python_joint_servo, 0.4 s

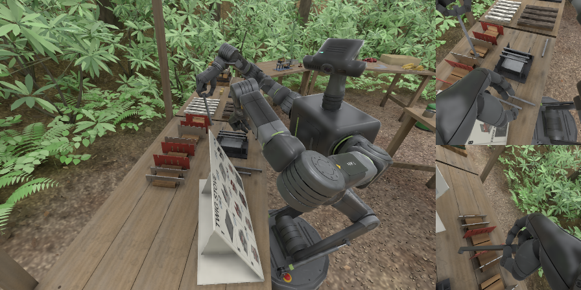R joints 127 69 -85 112 96 -72 22, 476 -261 311, 16 7 -98, 89 43 18, 0, tips 18 36 106, 20 54 108, 7 45 63, -10 43 56, -22 41 51. L joints 113 26 -78 105 125 -73 26, 322 -38 263, -50 2 -86, -35 91 23, 24, tips 15 -28 124, 24 -66 125, 6 -66 125, -10 -40 66, -21 -39 59. Torso joints 206. Base. Camera 577 596 644, -16 -81 -56, -98 18 4
right.servo_j([2.214, 1.204, -1.481, 1.953, 1.668, -1.250, 0.379])
right.gripper.move(0.000)
right.move_thumb(0.018, 0.036, 0.106)
right.move_index(0.020, 0.054, 0.108)
right.move_middle(0.007, 0.045, 0.063)
right.move_ring(-0.010, 0.043, 0.056)
right.move_little(-0.022, 0.041, 0.051)
left.servo_j([1.980, 0.449, -1.361, 1.824, 2.179, -1.280, 0.446])
left.gripper.move(0.024)
left.move_thumb(0.015, -0.028, 0.124)
left.move_index(0.024, -0.066, 0.125)
left.move_middle(0.006, -0.066, 0.125)
left.move_ring(-0.010, -0.040, 0.066)
left.move_little(-0.021, -0.039, 0.059)
torso.move(0.206)
base.move(0.000, 0.000, 0.000)

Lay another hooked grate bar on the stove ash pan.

right.servo_j([2.278, 1.153, -1.374, 2.042, 1.896, -1.228, 0.310])
right.move_thumb(0.019, 0.043, 0.103)
right.move_index(0.021, 0.047, 0.104)
right.move_little(-0.021, 0.041, 0.051)
left.servo_j([1.992, 0.500, -1.372, 1.779, 2.245, -1.265, 0.650])
left.move_ring(-0.010, -0.041, 0.066)
